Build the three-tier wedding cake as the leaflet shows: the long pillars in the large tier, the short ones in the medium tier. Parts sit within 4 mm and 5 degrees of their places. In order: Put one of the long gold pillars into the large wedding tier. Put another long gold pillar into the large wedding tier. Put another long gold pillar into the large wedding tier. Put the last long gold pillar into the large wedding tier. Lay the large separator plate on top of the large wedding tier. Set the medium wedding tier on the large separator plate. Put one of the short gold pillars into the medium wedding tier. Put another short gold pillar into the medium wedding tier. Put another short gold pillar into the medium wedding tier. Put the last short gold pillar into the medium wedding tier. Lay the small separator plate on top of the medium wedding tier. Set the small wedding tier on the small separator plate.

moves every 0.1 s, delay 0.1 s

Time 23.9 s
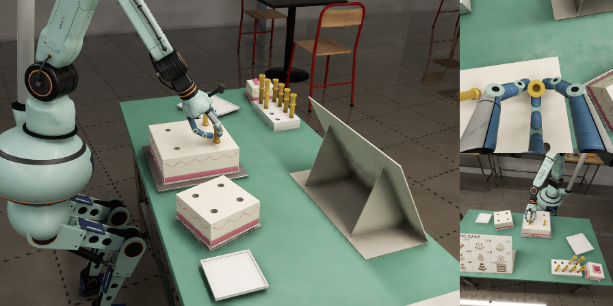C529 R484654567548587510474525407025t500478646i519510646m485508645e401536584

Rm494504501
Ri501501500
hold
hold
R496489499
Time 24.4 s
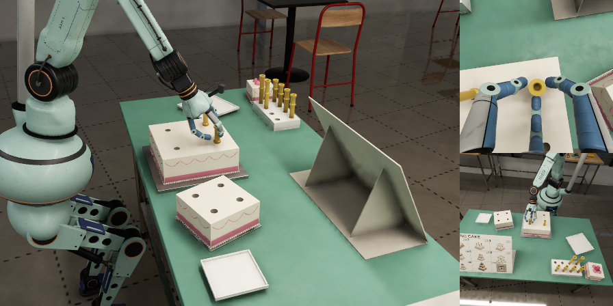C529 R484654567548587510474525407034t500475646i522513646m479512646e401536584

R491478498
R488472498
R490471501500499500500
R497475511501495500500
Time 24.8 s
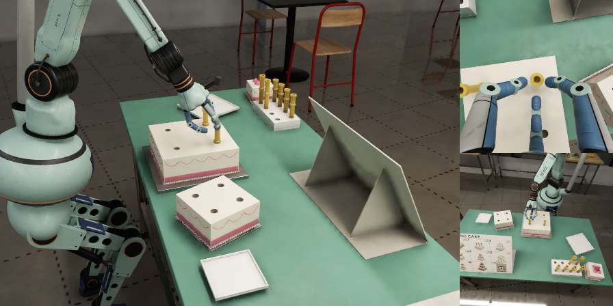C529 R481645567549587510474525407034t500475646i522513646m479512646e391531587

R505481523501491499500
R514489536501489499500
R519495544501489499500
R522499546502490499500
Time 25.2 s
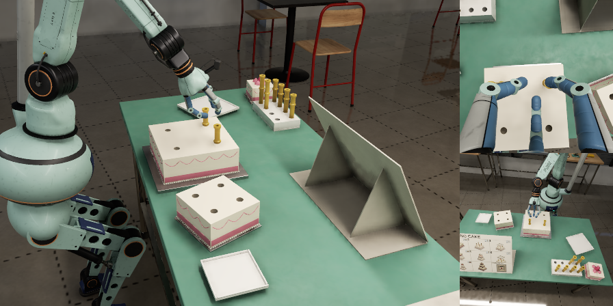C529 R485637581548586518489526404034t500475646i522513646m479512646e389531589

R523501546502491498500
R524503547502491498500
R524503547502491498500
R524503546502491498500
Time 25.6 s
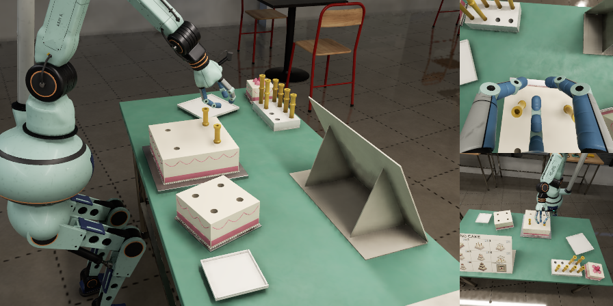C529 R495638601547585526502528404034t500475646i522513646m479512646e397534591

R524503547502491498500
R523503546502491498500
R523503547502491497500
R524503547502492497500
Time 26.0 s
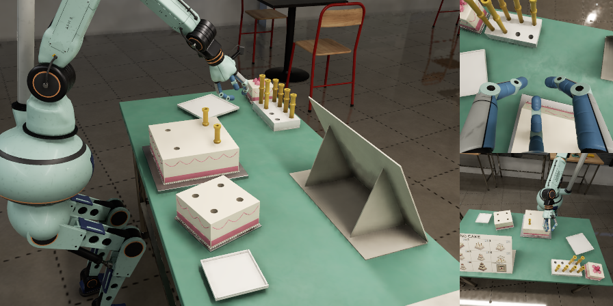C529 R504639619545583532514529405034t500475646i522513646m479512646e406539595

R524504547502491497500
R524504547502491497500
R523504546502492498500
R524504547502491498500
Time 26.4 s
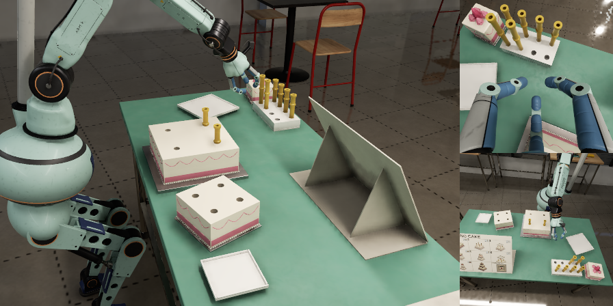C529 R514641639543581540526531409034t500475646i522513646m479512646e415547601

R524505547502491497500
R522505545502492497500
R520504542502493497500
R515503530502495497500
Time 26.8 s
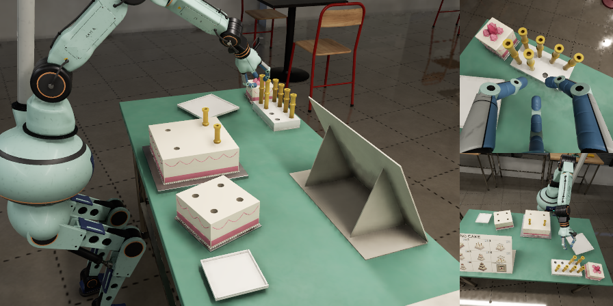C529 R525643661540579547540531414034t500475646i522513646m479512646e425557608

R510502520501496498500
R505500508
hold
R500500500
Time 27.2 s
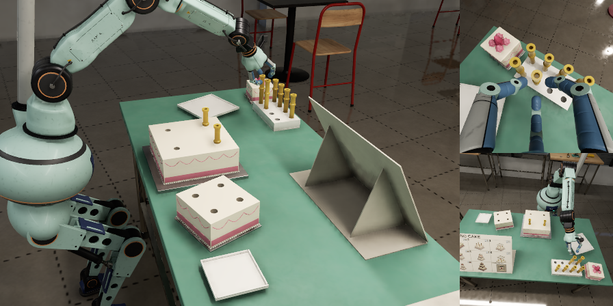C529 R527643666539578549543531415034t500475646i522513646m479512646e427561610

hold
hold
hold
hold
R503510504501500500500
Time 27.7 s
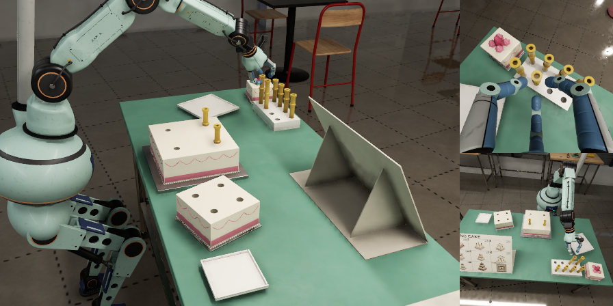C529 R527643666540578549543531415034t500475646i522513646m479512646e427561610

R506519507
R508523509501500500500
R507519508
R505516506
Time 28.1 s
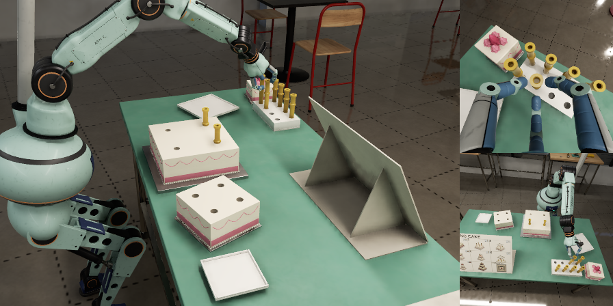C529 R530652670539577550543532416034t500475646i522513646m479512646e431567612

R503512505
R502507503
hold
hold
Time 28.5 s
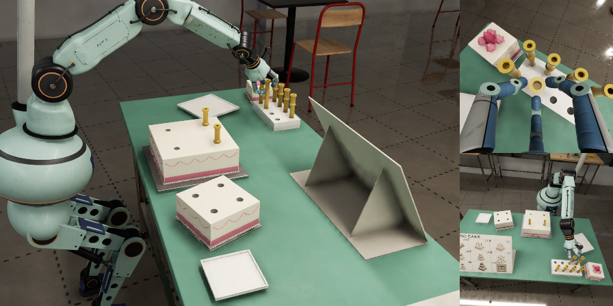C529 R531655671540577550543532416034t500475646i522513646m479512646e433570613

hold
Rt500511500i490495500m509495500
hold
Rt500511500i490494500m509495500
Rt500503499i496497498m504498498
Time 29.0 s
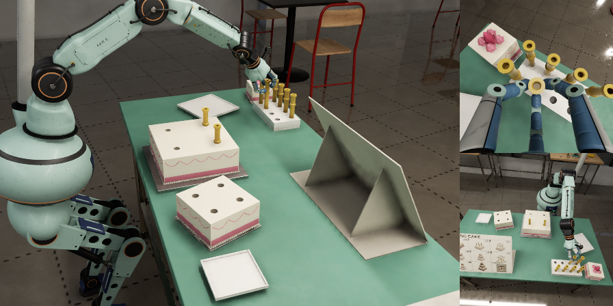C529 R531655671540577550543532416018t500484647i515509647m486508647e433570613

Rt500505497i492494495m507496496
Rt500509494i487491491m512493493
Ri488492492m511494494
Rt500508496i490494494m508496496
Rt500506497i493495496m506497497
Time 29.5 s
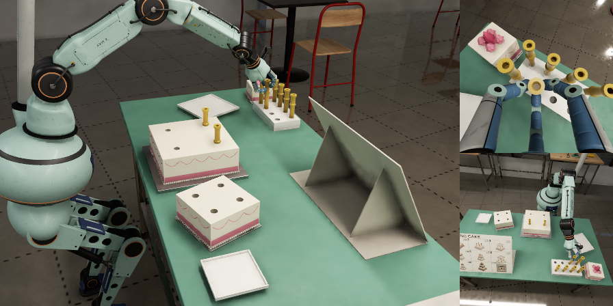C529 R531655671539577550543532416016t500484646i514509646m487507645e433570613

hold
hold
R500493500
R500486500
R500478500
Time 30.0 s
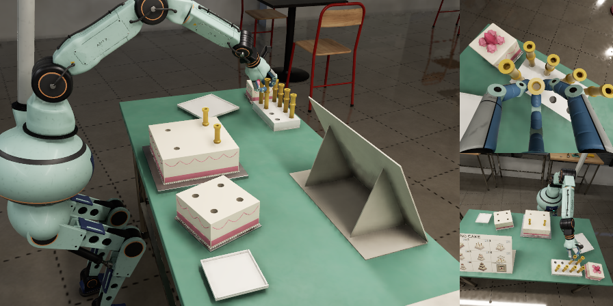C529 R531652671540577550543532416017t500483646i514509646m487507645e432569612

R500473499
R495473493
R488479484i493493496m504498498
R481481475
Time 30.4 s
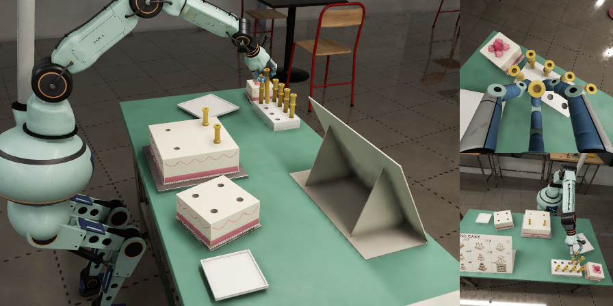C529 R529642668540577550543532416015t500484646i514509646m488507645e428562610

R475482468
R474484466t500507497i492492495m504497498
R476486469t500508496i491491494m505496497
R483490478t500509495i489490493m507496496
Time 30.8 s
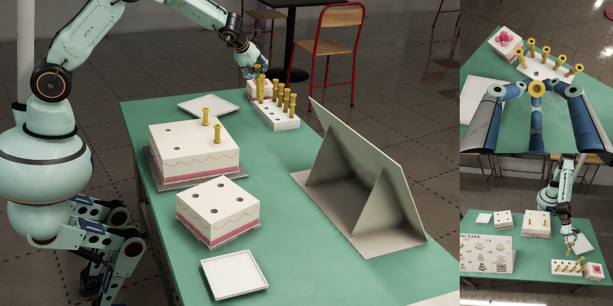C529 R518634654540577550543532416015t500484646i514508646m488506645e417549603

R489494486
R495498493t500509496
Ri490490493m506496497
R500500500
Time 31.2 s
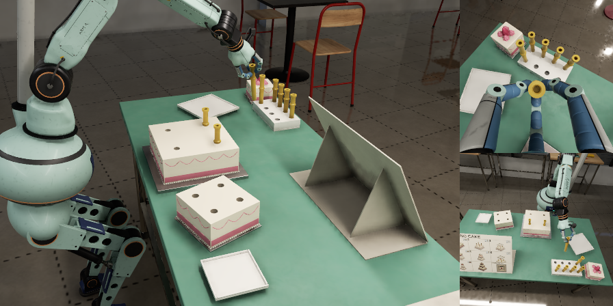C529 R515633650540577550543532416014t500484645i514508646m489506644e415546601

hold
hold
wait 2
B499501497
B497504487
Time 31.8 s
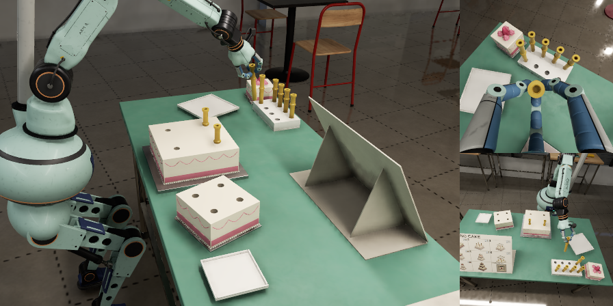C529 R515633650540577550543532416014t500484645i514508645m489506644e415546601

B494508472
B492512457
B490516446
Rt501510495i491489493m505497497 B488519436
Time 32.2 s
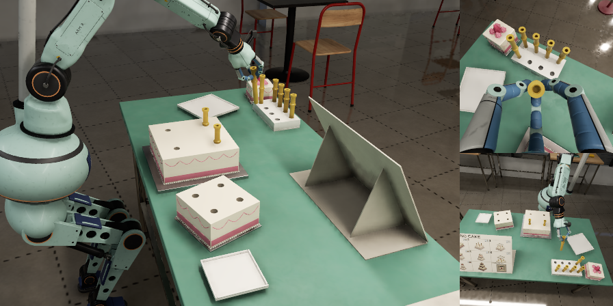C529 R516633635545577545533532411014t500484645i514508645m489506644e411546598

B486520430
B486521427
B486521429
Rm504497498 B487520430
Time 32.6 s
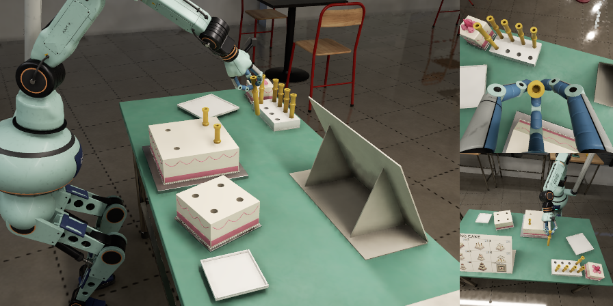C529 R513633607554577534513532406014t500484645i514507645m489506644e403546594

B488518438
B490515448
B492511460
B495507474
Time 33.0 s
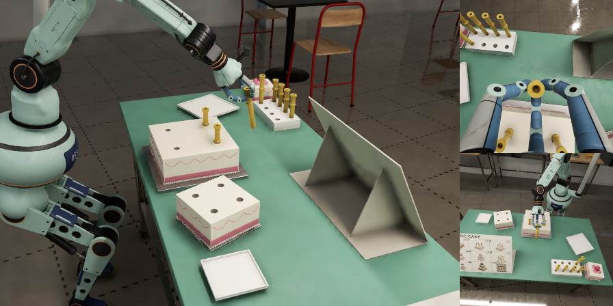C529 R508633589558577526499532405014t500484645i514507645m489506644e396546592

B498503488
Rt501510495i490489493m503497498
hold
hold
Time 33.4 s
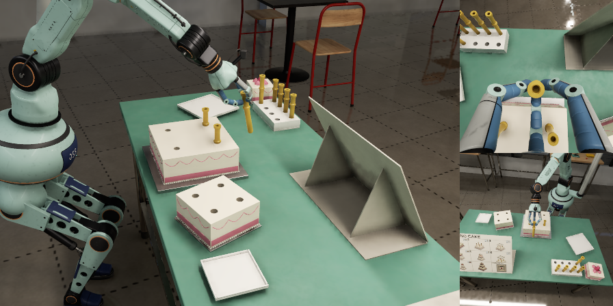C529 R507633585559577524496532405014t500484645i514507645m489506644e395546592

hold
R489492500500501501500
R477484500499502502500
R464478499499503503500t501510495m502497499
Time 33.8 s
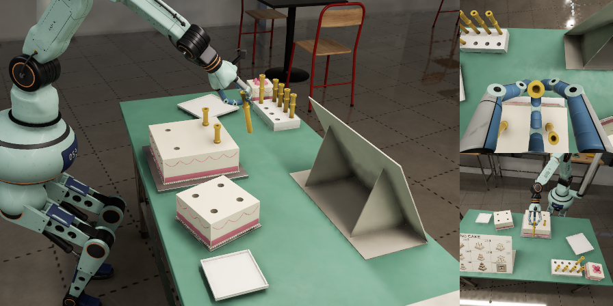C529 R502630585559578523494532405014t500484645i514507645m489506644e391543593

R456478499499504504500
R452483498499504505500
R450489498499504505500
R449495499499504505500
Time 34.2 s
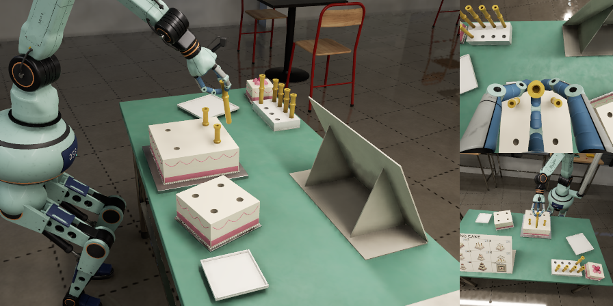C529 R484623584556581519488530405014t500484645i514507645m488506645e374533598

R447500501499505506500
R448504503499504506500
R449507504499504505500
R451509505499504505500
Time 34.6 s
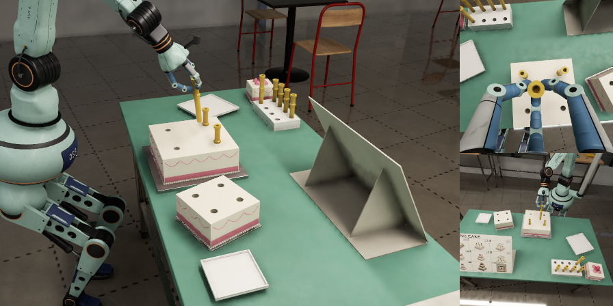C529 R462623585551585514480528406014t500484645i514507645m488506645e357528604

R455510506499503505500
R467509504499502504500
R479506502500502503500
R490503501
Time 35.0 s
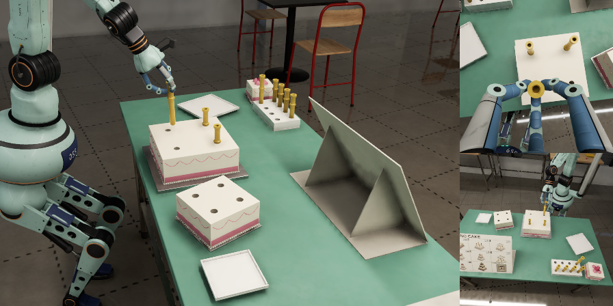C529 R445627587548587511474525407014t500484645i514507645m488506645e347526607

hold
hold
R500500500
Rt501511495m502498500
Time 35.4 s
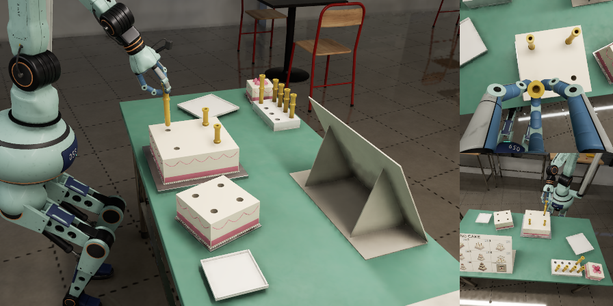C529 R444628587547588511474525407014t500484645i514507645m488506645e347526607

hold
hold
R500506500500500501500
R500511499
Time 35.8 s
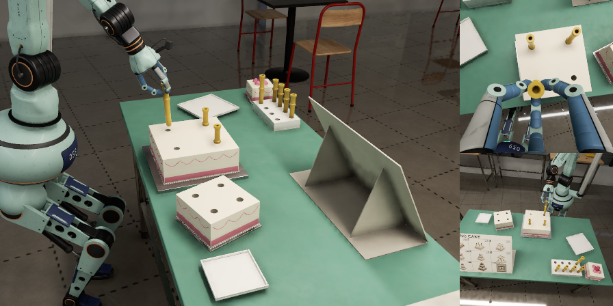C529 R443628587546588511473525407014t500484645i514507645m488506645e347526607

R500511499
R500509500
R500508500
R499508500
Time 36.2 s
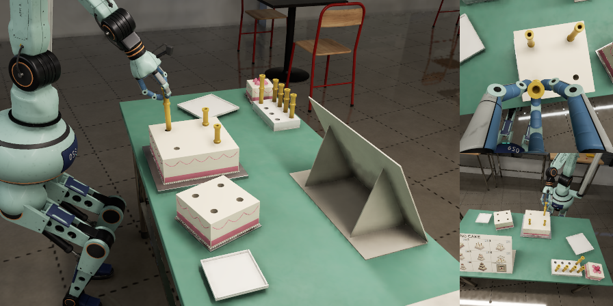C529 R444632587546588511473525407014t500484645i514507645m489505645e349526606

R500508501
hold
Rt501510495i488493494m505496497
hold
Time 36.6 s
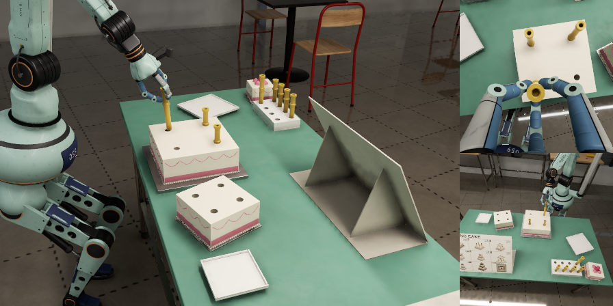C529 R443633587546588511473525407015t500485645i515505645m487506645e350527606

R500503500
R500499500
R500495501
R501492501t501510495i488494494
R500490500
